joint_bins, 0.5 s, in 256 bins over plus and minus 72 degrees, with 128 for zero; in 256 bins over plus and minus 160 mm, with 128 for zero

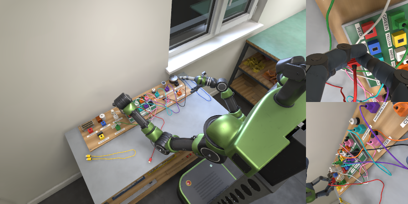R joints -7 -2 136 39 -50 144, 563 -68 1026, 68 37 -63, -45 -47 -76, 126, tips 0 -75 146, 12 74 146, -12 74 146. L joints 20 33 93 32 -93 149, 657 348 937, 2 -10 -99, 90 -42 6, 0, tips 0 7 143, 12 4 141, -12 -17 147. Torso joints 537. Base. Camera -55 610 1995, 51 -33 -79, -56 -83 -2

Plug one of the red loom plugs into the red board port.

128 128 128 128 128 128 255 128 128 128 128 128 128 128 128 128 134 138 92 152 136 121 0 128 126 126 128 130 126 128 130 126 128 128 128 128
